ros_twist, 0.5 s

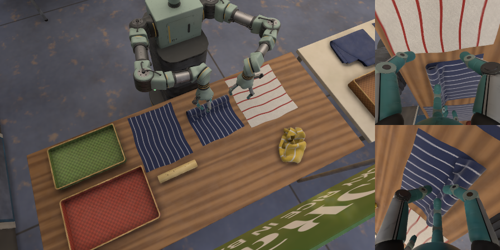R 539 -37 105, 36 -1 -93, -93 0 -36, 26, tips 0 -21 147, 18 11 146, -18 11 147. L 531 189 119, 0 0 -100, 93 36 0, 99, tips 0 58 147, 50 -29 147, -50 -29 147. Base. Camera 991 -363 1203, -34 16 -93, 41 91 1

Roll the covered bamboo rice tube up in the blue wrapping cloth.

right_twist: {linear: {x: -0.030, y: 0.027, z: -0.002}, angular: {x: -0.01, y: -0.42, z: 0.00}}
right_gripper: {position: 0.027}
right_thumb: {thumb_x: 0.000, thumb_y: 0.000, thumb_z: 0.000}
right_index: {index_x: 0.000, index_y: 0.000, index_z: 0.000}
right_middle: {middle_x: 0.000, middle_y: 0.000, middle_z: 0.000}
left_twist: {linear: {x: -0.038, y: 0.055, z: 0.000}, angular: {x: -0.01, y: 0.00, z: 0.31}}
left_gripper: {position: 0.100}
left_thumb: {thumb_x: 0.000, thumb_y: 0.000, thumb_z: 0.000}
left_index: {index_x: 0.000, index_y: 0.000, index_z: 0.000}
left_middle: {middle_x: 0.000, middle_y: 0.000, middle_z: 0.000}
cmd_vel: {linear: {x: 0.000, y: 0.000}, angular: {z: 0.000}}
